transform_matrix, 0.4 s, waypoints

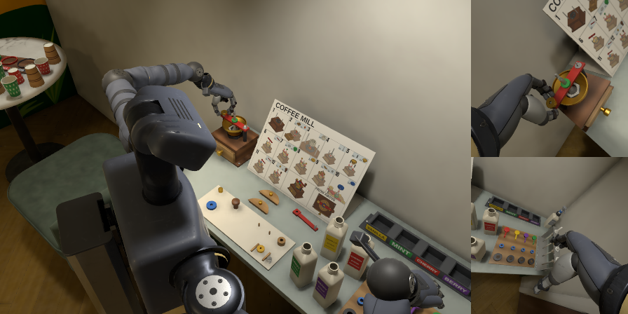R 440 -329 1140, 0 0 -100, 100 0 0, 96, tips 15 -12 123, 21 106 124, 4 106 125, -13 107 122, -28 104 102. L 436 634 966, -1 0 -100, -99 11 1, 28, tips 15 -25 125, 23 -68 125, 6 -68 125, -10 -42 57, -22 -41 52. Base. Camera -23 -544 1939, 28 66 -70, 91 -41 -1
right matrix: 0.000 1.000 -0.001 0.440 1.000 0.000 0.001 -0.329 0.001 -0.001 -1.000 1.140; gripper: 0.096; thumb: 0.015 -0.012 0.123; index: 0.021 0.106 0.124; middle: 0.004 0.106 0.125; ring: -0.013 0.107 0.122; little: -0.028 0.104 0.102
left matrix: -0.105 -0.994 -0.013 0.436 -0.994 0.105 -0.001 0.634 0.003 0.013 -1.000 0.966; gripper: 0.028; thumb: 0.015 -0.025 0.125; index: 0.023 -0.068 0.125; middle: 0.006 -0.068 0.125; ring: -0.010 -0.042 0.057; little: -0.022 -0.041 0.052
base: 0.000 0.000 0.000

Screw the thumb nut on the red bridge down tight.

right matrix: 0.000 1.000 -0.001 0.441 1.000 0.000 0.001 -0.329 0.001 -0.001 -1.000 1.140
left matrix: 0.399 -0.917 -0.003 0.437 -0.917 -0.399 -0.006 0.633 0.004 0.005 -1.000 0.966; ring: -0.010 -0.041 0.063; little: -0.022 -0.040 0.058
